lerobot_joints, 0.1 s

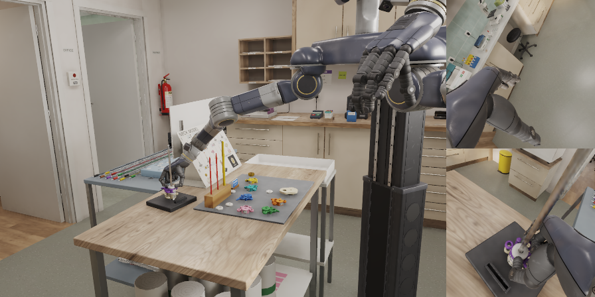R joints 34 71 115 48 -42 -59 -70, 477 -604 67, 21 30 -93, 82 -57 0, 13, tips 18 27 107, 17 65 108, 6 45 63, -10 43 56, -22 42 51. L joints 90 93 -40 107 96 -101 19, 363 379 499, 0 0 -100, -100 0 0, 96, tips 15 12 123, 21 -106 124, 4 -106 125, -13 -107 122, -28 -104 102. Torso joints 737. Base. Camera 831 805 565, -38 -90 -23, -92 40 -4
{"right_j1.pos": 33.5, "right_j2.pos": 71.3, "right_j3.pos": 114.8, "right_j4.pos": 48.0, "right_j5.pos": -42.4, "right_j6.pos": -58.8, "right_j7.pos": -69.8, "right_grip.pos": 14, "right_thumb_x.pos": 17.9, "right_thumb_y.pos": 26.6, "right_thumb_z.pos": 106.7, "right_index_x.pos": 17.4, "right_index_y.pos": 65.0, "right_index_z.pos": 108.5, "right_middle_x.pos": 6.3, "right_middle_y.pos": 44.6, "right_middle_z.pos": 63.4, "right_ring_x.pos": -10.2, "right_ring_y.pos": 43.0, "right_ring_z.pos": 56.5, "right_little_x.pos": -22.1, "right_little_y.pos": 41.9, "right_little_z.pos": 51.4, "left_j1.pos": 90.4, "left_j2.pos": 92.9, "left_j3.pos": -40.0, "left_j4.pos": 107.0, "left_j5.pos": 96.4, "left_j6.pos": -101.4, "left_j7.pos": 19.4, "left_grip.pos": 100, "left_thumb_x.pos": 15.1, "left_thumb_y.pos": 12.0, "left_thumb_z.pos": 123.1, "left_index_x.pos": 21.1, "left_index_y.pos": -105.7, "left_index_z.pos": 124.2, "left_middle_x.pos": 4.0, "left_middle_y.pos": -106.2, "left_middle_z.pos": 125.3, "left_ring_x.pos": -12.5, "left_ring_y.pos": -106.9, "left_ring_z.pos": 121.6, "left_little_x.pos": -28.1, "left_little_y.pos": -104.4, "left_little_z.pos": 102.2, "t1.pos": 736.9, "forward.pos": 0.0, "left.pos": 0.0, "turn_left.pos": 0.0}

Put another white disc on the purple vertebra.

{"right_j1.pos": 33.5, "right_j2.pos": 71.3, "right_j3.pos": 114.8, "right_j4.pos": 48.1, "right_j5.pos": -42.4, "right_j6.pos": -58.8, "right_j7.pos": -69.8, "right_grip.pos": 11, "right_thumb_x.pos": 16.9, "right_thumb_y.pos": 26.6, "right_thumb_z.pos": 105.7, "right_index_x.pos": 18.4, "right_index_y.pos": 60.0, "right_index_z.pos": 106.5, "right_middle_x.pos": 6.3, "right_middle_y.pos": 44.6, "right_middle_z.pos": 64.4, "right_ring_x.pos": -10.2, "right_ring_y.pos": 42.0, "right_ring_z.pos": 57.5, "right_little_x.pos": -21.1, "right_little_y.pos": 40.9, "right_little_z.pos": 52.4, "left_j1.pos": 90.4, "left_j2.pos": 92.9, "left_j3.pos": -40.0, "left_j4.pos": 107.0, "left_j5.pos": 96.3, "left_j6.pos": -101.4, "left_j7.pos": 19.4, "left_grip.pos": 100, "left_thumb_x.pos": 15.1, "left_thumb_y.pos": 12.0, "left_thumb_z.pos": 123.1, "left_index_x.pos": 21.1, "left_index_y.pos": -105.7, "left_index_z.pos": 124.2, "left_middle_x.pos": 4.0, "left_middle_y.pos": -106.2, "left_middle_z.pos": 125.3, "left_ring_x.pos": -12.5, "left_ring_y.pos": -106.9, "left_ring_z.pos": 121.6, "left_little_x.pos": -28.1, "left_little_y.pos": -104.4, "left_little_z.pos": 102.2, "t1.pos": 736.9, "forward.pos": -0.2, "left.pos": 0.1, "turn_left.pos": 0.0}
